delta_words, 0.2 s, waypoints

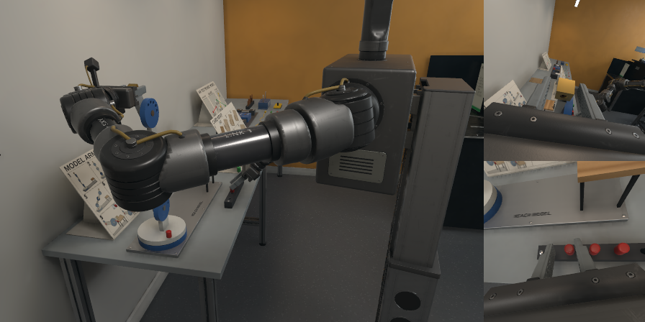R -48 603 1234, -72 69 2, 2 0 100, 34. L -304 158 926, 20 -1 98, 98 1 -20, 48. Base. Camera 679, -1 38 93, 100 2 0

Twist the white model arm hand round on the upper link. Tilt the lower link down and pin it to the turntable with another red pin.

R left 1 down 17 away 7 cw 1 L left 1 tipaway 0 B500500500
